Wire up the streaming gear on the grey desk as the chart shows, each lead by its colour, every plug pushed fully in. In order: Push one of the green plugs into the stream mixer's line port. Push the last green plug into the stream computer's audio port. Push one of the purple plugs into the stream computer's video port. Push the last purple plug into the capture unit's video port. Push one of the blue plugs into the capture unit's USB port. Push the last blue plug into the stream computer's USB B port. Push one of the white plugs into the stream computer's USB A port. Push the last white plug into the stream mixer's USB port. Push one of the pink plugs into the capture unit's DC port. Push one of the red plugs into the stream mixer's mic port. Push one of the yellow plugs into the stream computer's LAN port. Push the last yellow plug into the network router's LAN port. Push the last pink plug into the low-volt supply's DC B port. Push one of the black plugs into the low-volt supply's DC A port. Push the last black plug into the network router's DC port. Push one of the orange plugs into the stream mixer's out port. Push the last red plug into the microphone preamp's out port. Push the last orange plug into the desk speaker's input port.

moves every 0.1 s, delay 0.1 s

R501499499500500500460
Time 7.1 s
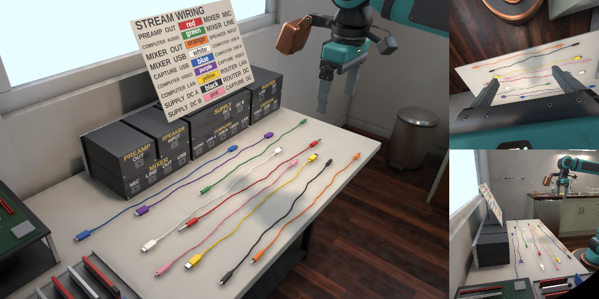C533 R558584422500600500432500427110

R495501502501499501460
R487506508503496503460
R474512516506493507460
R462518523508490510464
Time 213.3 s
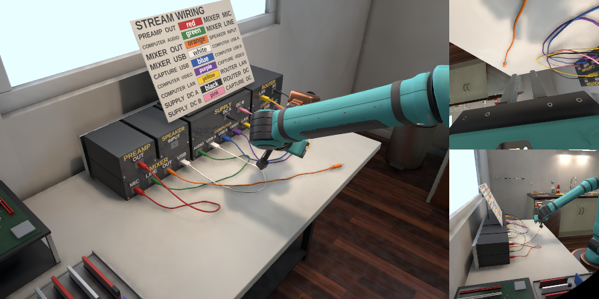C533 R559647471555564554430500571026

R558505511500524500500
R553506511500521500500
R546508510500517500500
R535508509500512499500
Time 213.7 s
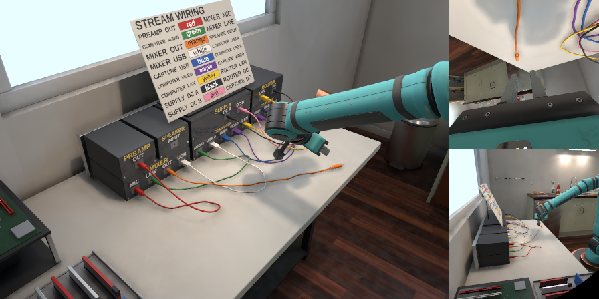C533 R578649475566565537451500587026

R524507507
R515505504
R509503502
hold
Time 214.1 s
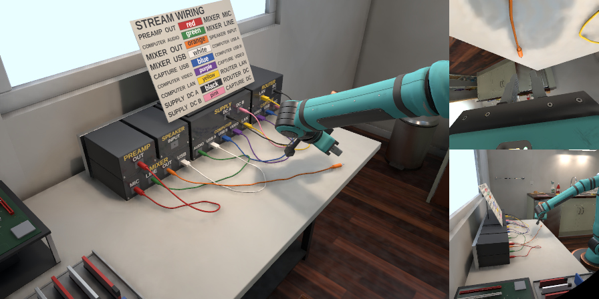C533 R586652477570564532458500591026

hold
R501500500
hold
hold
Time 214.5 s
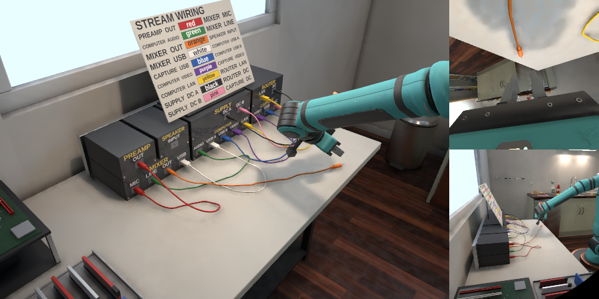C533 R587652478570564532458500591026

hold
hold
hold
R500499498
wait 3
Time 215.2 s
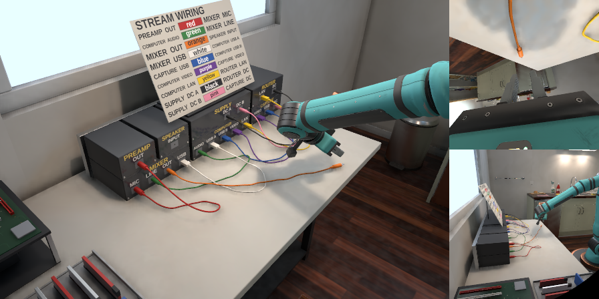C533 R587653477570564532458500591026

R503510501500502500500
R506521502500504500500
R508530502500505500500
R507531501500504500500
R504526500
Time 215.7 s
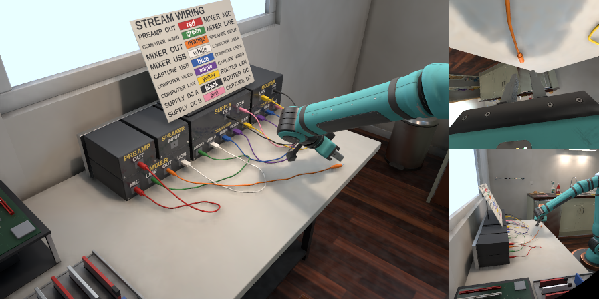C533 R588660478571564529462500593026

R502519500
R501511499
R501506499
hold
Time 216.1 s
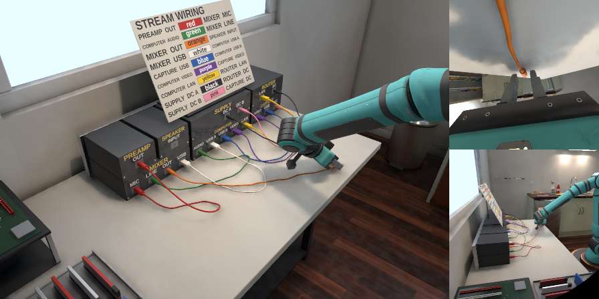C533 R589666478571564528463500593026

hold
hold
R500499500500501500475
hold
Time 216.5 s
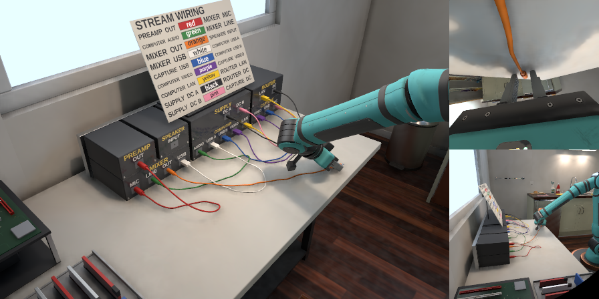C533 R589667478571564528463500593017

hold
hold
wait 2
R499487499500496500500
R497475499500492500500
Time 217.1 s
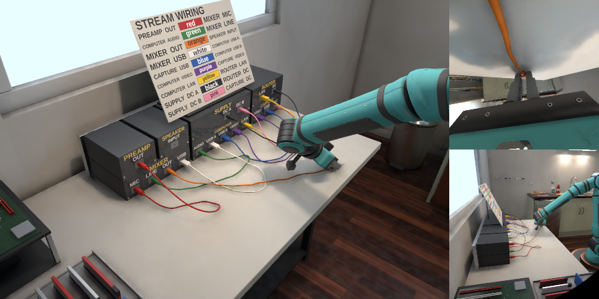C533 R589666479571564528463501593010

R487466497501487501500
R475465496501483501500
R462469495501479500500
R455473494500477500500
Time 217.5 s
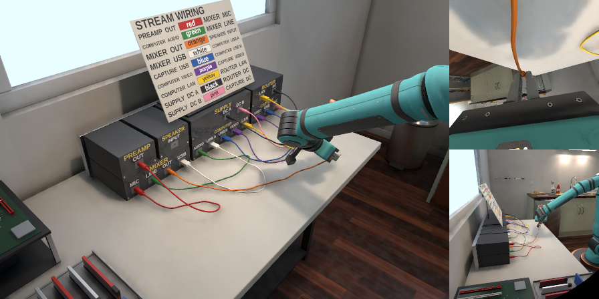C533 R582655478565564541447500585010

R450477493500476500500
R448479493500476501500
R448479493500476501500
R448480493500476501500
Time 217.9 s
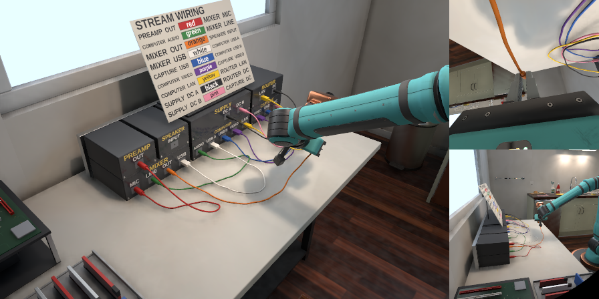C533 R565648475552564557426500567010

R448480493500475501500
R447481493501475501500
R447483493501475501500
R448485493500476501500
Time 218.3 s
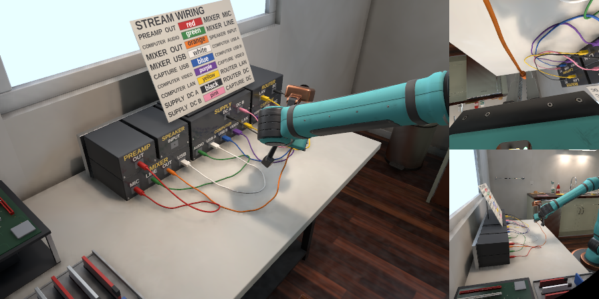C533 R547642473533564569410500543010

R448487493500476501500
R447488493500476501500
R447490493500475501500
R447492492500475501500
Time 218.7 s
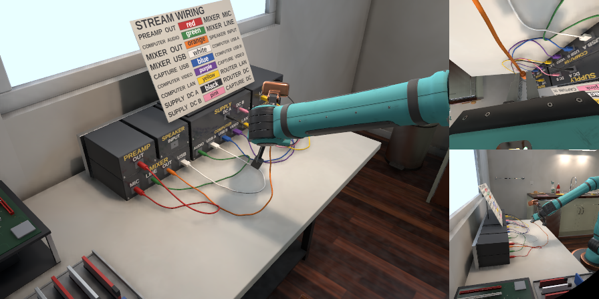C533 R529638471513564576401500517010

R448493492500475501500
R447494492500475501500
R447496493500475501500
R447498493500476501500
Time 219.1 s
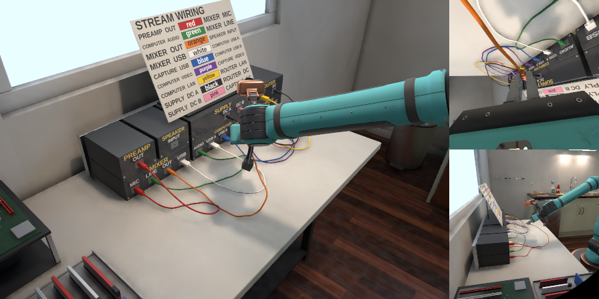C533 R511636468491564576401501488010

R448499492500476501500
R448499492500476501500
R448499492500475501500
R448501492500475501500
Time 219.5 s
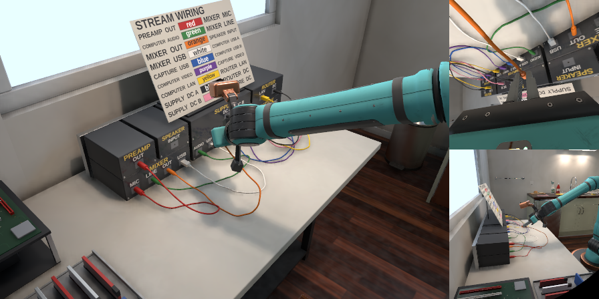C533 R493636465471564571408501461010

R449502493500475501500
R452503495500476501500
R459508500500478501500
R468512505500481501500
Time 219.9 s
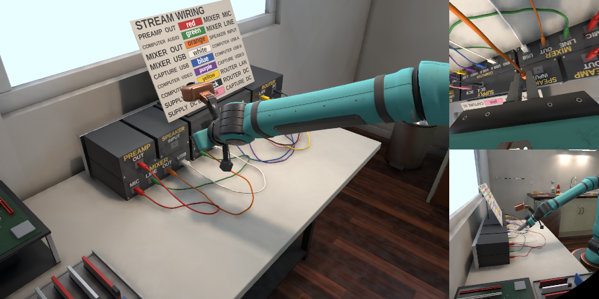C533 R477638463453564560422501437010

R478514509500485502500
R485513510500489502500
R490509510500493501500
R492505508500496500500
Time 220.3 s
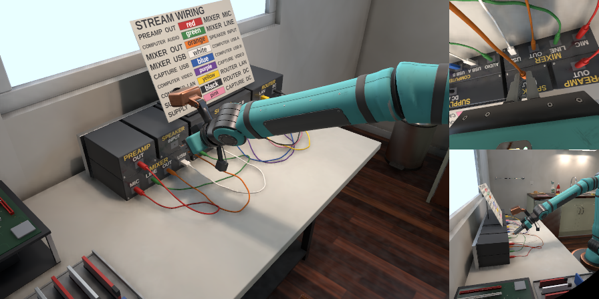C533 R470642466443564552432500427010

R494502506
R496500503500499500500
R498499502
hold
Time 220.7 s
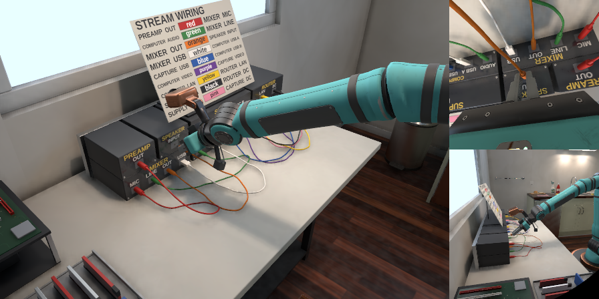C533 R468643468443564551433500425010

hold
hold
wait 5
R501498501499500501500
R500498501
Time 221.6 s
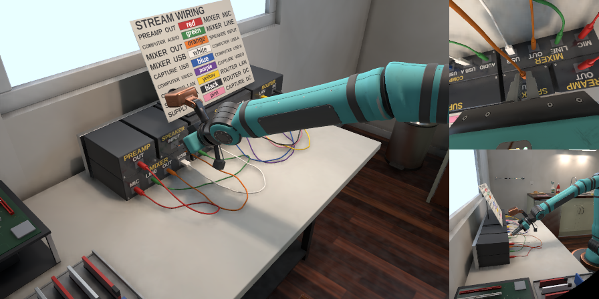C533 R468643468443564551433500425010

R499498502499500502500
R498499502
R498499503
R496499504
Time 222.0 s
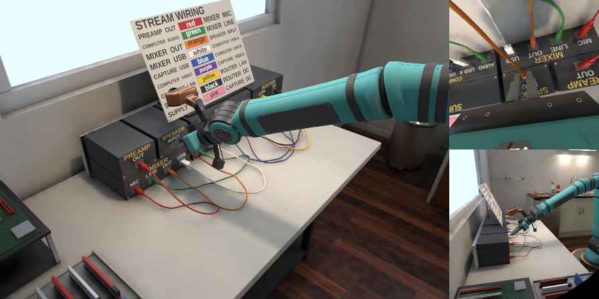C533 R467643469442564550434498425010

R495499506
R493498507
R492498508
R491498509
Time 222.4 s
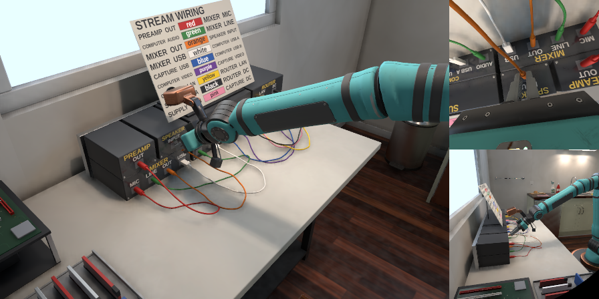C533 R465643471442564550434498425010

R493499508
R494499506
R499499502
R501499500
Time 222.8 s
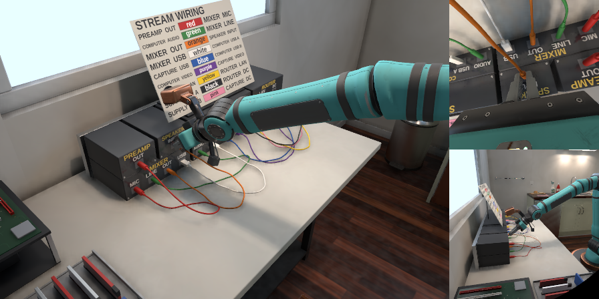C533 R464643471442565550433498425010

R502499499
hold
hold
R501498500500500500512
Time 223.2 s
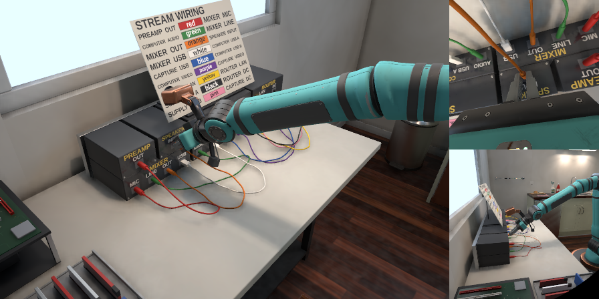C533 R464643471441563550434498425010

hold
hold
hold
R502497499
R505489496
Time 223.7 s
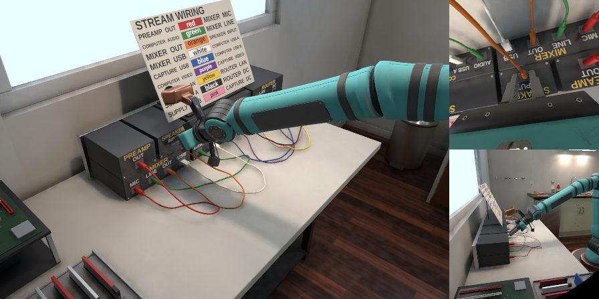C533 R464643472441564550434498425022

R510478493
R520465491499500498500
R530457491498500497500
R540456492496500495500
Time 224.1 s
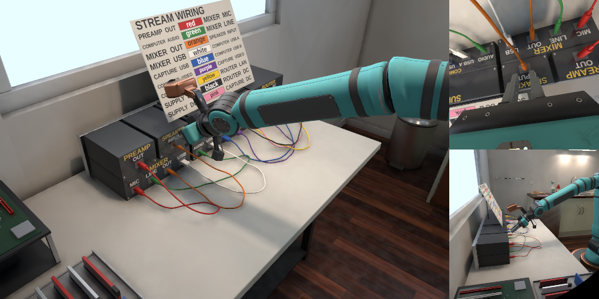C533 R470634469443565550433499425022

R547456493495500494538
R551457494494500493500
R553457494494500492500
R553458494493500492500
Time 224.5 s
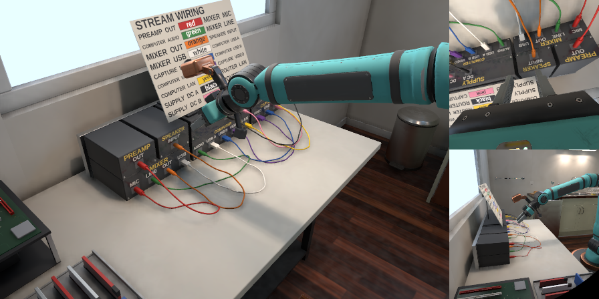C533 R486620467448572546433499425060

R553458494493500492500
R553458494494500492500
R553458495494500492500
R549461495494500493500
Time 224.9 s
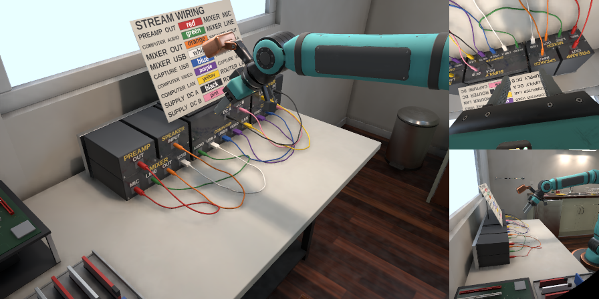C533 R504606465454580540434499425060

R544465496495500493500
R533474496496500495500
R523482498498500496500
R513490498
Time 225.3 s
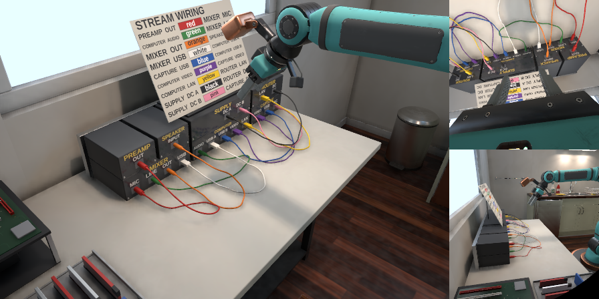C533 R516596464459584536434500425060

R506495499
hold
hold
hold
